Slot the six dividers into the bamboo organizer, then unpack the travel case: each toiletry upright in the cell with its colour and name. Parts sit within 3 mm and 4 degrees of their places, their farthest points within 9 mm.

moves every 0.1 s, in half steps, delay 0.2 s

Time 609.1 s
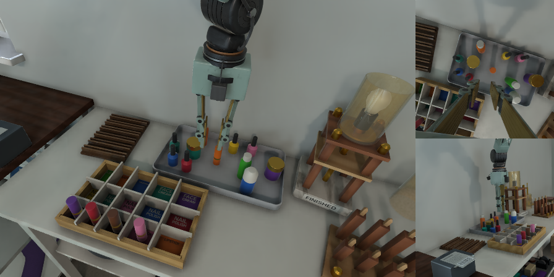C541 R512611377499600500599501486035e446455316

R508516516
hold
hold
R499500498
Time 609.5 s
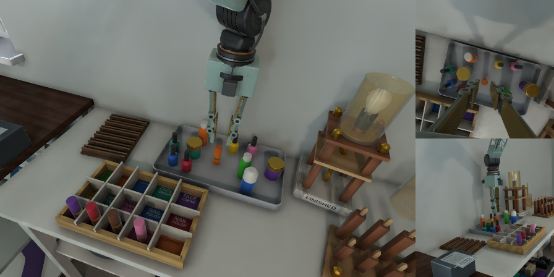C541 R517615384499600499599500483035e448460319

hold
hold
R500520500
R499540498
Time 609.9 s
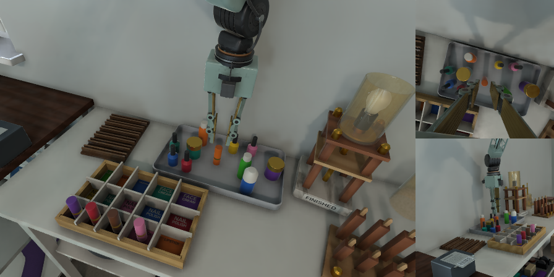C541 R517615383500600500599500484035e447459319

R500548500
R500540500
R500530500
R500520500
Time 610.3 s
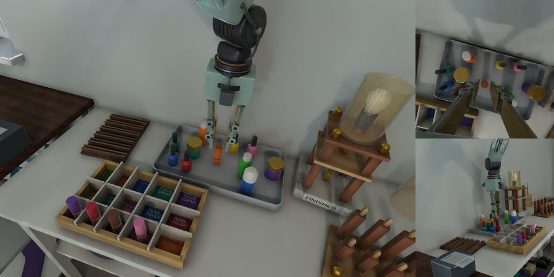C541 R517623383500600500599500484035e450464321

hold
R498502501
hold
R500500500500500500479
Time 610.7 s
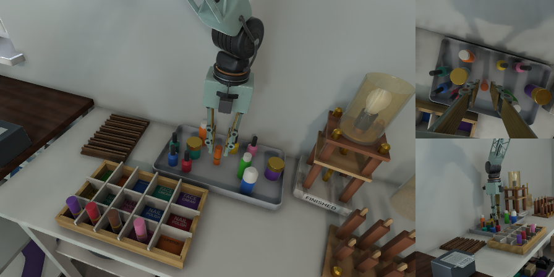C541 R517627383500600500599500484035e450466322

hold
hold
hold
hold
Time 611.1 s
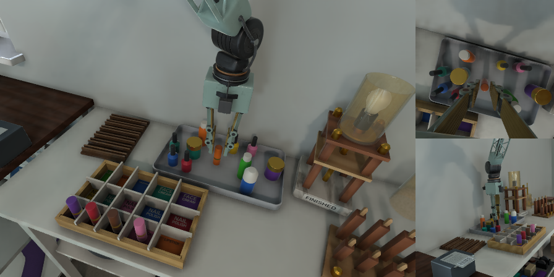C541 R517626383500600500599500484023e450466322

hold
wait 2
R497478492
R491458479
R479446449
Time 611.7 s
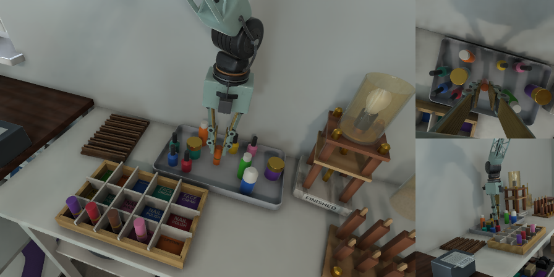C541 R516625383500600500599500484022e450464321

R467454424
R461462406
R460470402
R459480400
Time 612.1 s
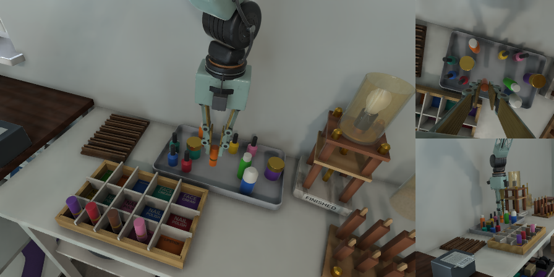C541 R510615368502600502599498484022e444449310

R459484400
R458488398
R458490398
R459492400
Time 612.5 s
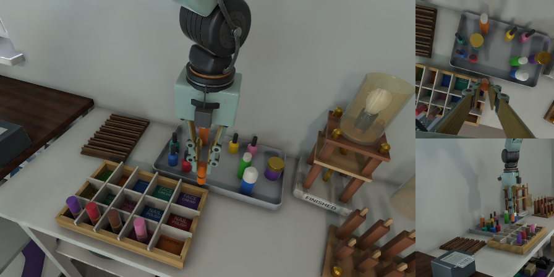C541 R501611346501600502599499484022e440436298

R459492400
R458494398
R459498403
R469506422
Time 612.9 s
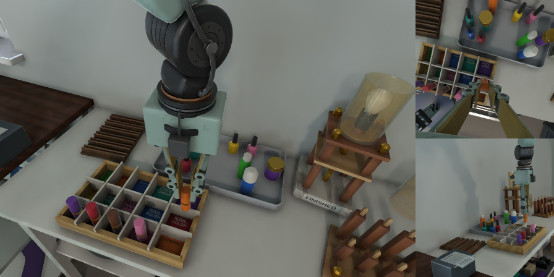C541 R493610327501600502599499484022e437429289

R480512446
R490514473
R496510493
R500506500
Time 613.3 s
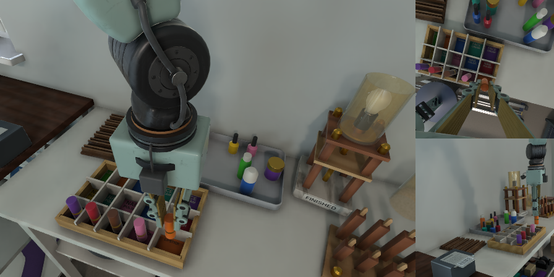C541 R487611312501600501599500484022e436424280

hold
hold
hold
R500514500
R499528503501500497500
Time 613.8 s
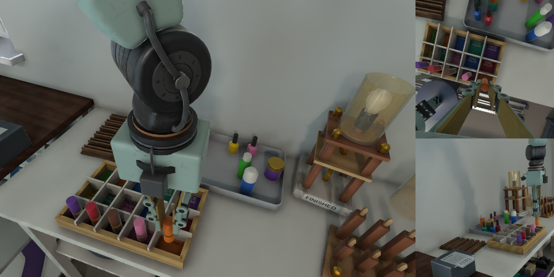C541 R486612312500600500599500484022e437425281

R499542503
R500544500
R500540500
R500528500
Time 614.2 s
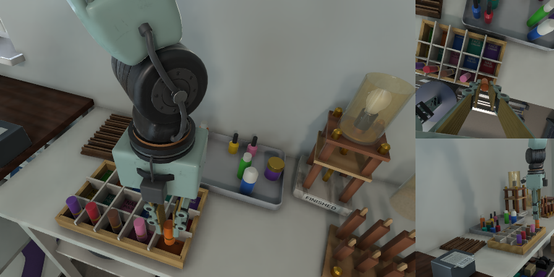C541 R486619312501600500599499484022e441430284

R500514500
R500508500500500500510
R500502500500500500508
hold
